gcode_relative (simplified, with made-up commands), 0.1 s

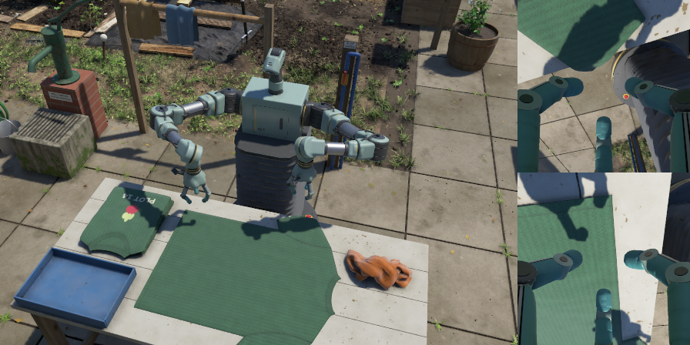R 533 -200 118, 0 0 -100, -81 59 0, 49, tips 0 -33 146, 28 16 147, -28 16 147. L 418 220 155, 0 0 -100, 21 -98 0, 50, tips 0 33 147, 28 -16 147, -28 -16 146. Base. Camera 1781 409 1523, -71 -19 -68, -27 96 1

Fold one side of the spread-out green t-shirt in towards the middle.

T1 G91 G1 X1.1 Y-2.4 Z-4.0 A0.0 B0.1 C4.1 S49.7
T2 G91 G1 X-0.5 Y3.5 Z-7.3 A0.0 B-0.2 C0.8 S50.2
